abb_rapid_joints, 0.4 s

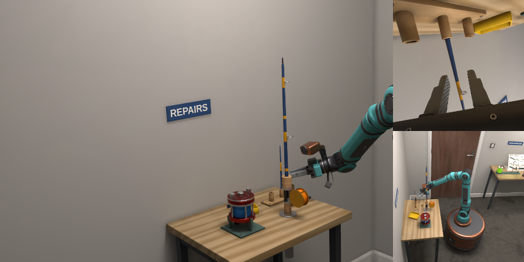R joints 17 2 127 90 68 -127, 684 23 122, 55 80 -24, -82 57 0, 30. Base. Camera -817 1087 722, 90 -37 -20, -40 -92 -8
MoveAbsJ [17.2,2.2,127.2,89.9,67.7,-127.5], vmax, fine, tool0;
g_MoveTo 29.9;
Set_base [0.0,0.0,0.0];

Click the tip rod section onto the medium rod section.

MoveAbsJ [16.7,4.7,126.4,89.4,67.5,-128.8], vmax, fine, tool0;
Set_base [-0.1,-0.2,0.0];
